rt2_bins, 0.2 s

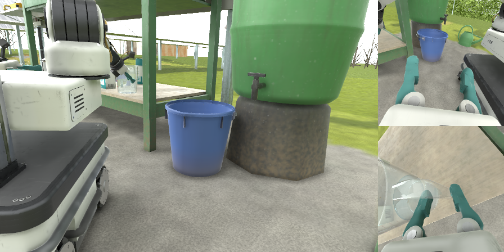R 707 -200 334, 53 -50 -68, -82 -50 -27, 30. L 417 110 380, -11 -99 -7, -98 12 -14, 72. Camera -507 -368 453, 95 -11 -29, -10 -99 4

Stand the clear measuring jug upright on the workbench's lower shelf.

0 120 145 148 128 128 128 148 128 128 128 128 128 128 0
